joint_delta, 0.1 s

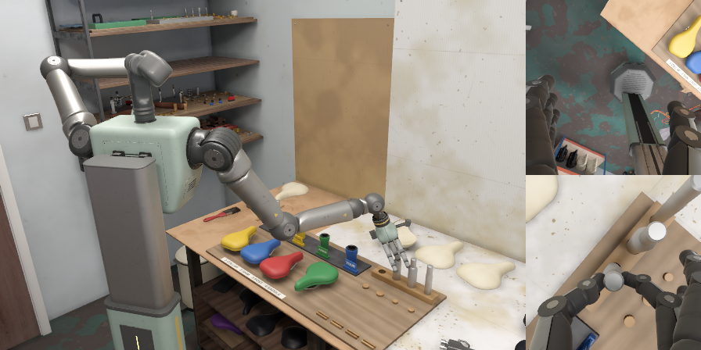R joints 13 25 43 70 19 -76 101, 399 -772 135, 6 -39 -92, -98 -22 3, 14, tips 0 -16 144, 23 81 144, 0 15 146, -23 85 142. L joints 149 43 -128 116 -79 38 -118, 451 261 537, 0 0 -100, 0 -100 0, 126, tips 0 76 145, 23 -74 147, 0 -74 147, -23 -74 147. Torso joints 871. Base. Camera -1139 -769 1059, 88 29 -36, 29 -95 -5

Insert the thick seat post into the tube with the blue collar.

R500500500501500500500486t500526487i500497501m500460475r500503498 B500500500
